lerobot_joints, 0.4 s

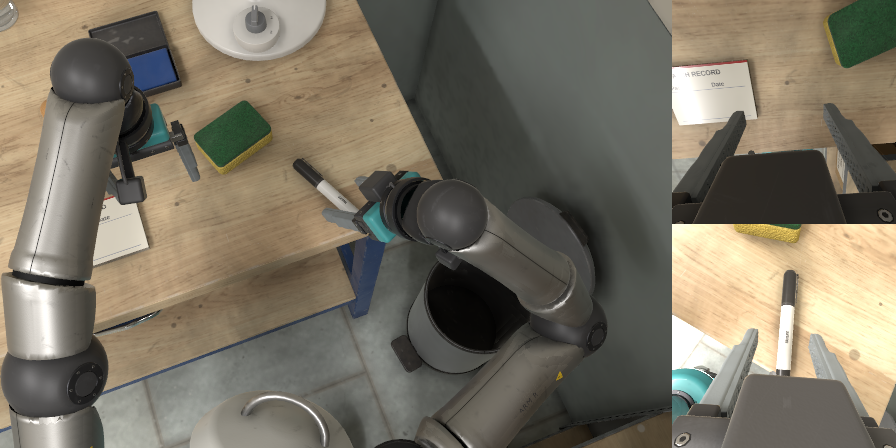R joints 69 71 -22 122 95 -100 22, 377 -252 948, 54 25 -80, 43 -90 0, 52. L joints 131 -13 -135 25 153 -107 32, 461 -29 996, 0 0 -100, 0 -100 0, 80. Torso joints 10. Camera 82 -114 1708, 33 -14 -93, -35 -94 1
{"right_j1.pos": 68.9, "right_j2.pos": 70.8, "right_j3.pos": -22.2, "right_j4.pos": 121.7, "right_j5.pos": 95.1, "right_j6.pos": -100.5, "right_j7.pos": 21.9, "right_grip.pos": 65, "left_j1.pos": 130.9, "left_j2.pos": -13.4, "left_j3.pos": -134.7, "left_j4.pos": 25.4, "left_j5.pos": 153.2, "left_j6.pos": -107.4, "left_j7.pos": 32.0, "left_grip.pos": 100, "t1.pos": 10.1}

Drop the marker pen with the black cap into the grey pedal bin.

{"right_j1.pos": 65.0, "right_j2.pos": 69.2, "right_j3.pos": -24.5, "right_j4.pos": 121.7, "right_j5.pos": 90.0, "right_j6.pos": -96.4, "right_j7.pos": 21.1, "right_grip.pos": 58, "left_j1.pos": 131.0, "left_j2.pos": -13.3, "left_j3.pos": -134.7, "left_j4.pos": 25.5, "left_j5.pos": 153.2, "left_j6.pos": -107.4, "left_j7.pos": 32.0, "left_grip.pos": 100, "t1.pos": 10.1}
